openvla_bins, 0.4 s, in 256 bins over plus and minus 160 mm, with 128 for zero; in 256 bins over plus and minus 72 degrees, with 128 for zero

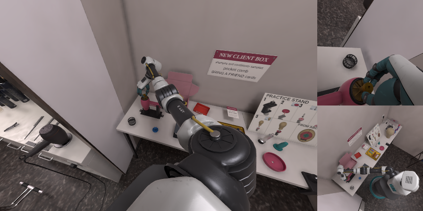R -108 -82 802, 0 68 73, -87 36 -34, 14, tips 14 32 124, 23 60 125, 6 61 125, -10 43 56, -22 42 51. Base. Head -45 47. Camera 738, 0 -68 -73

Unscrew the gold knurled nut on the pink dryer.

128 127 127 128 137 138 56 128 115 131 128 137 129 128 137 130 128 128 128 128 128 128 128 128 128 128 128
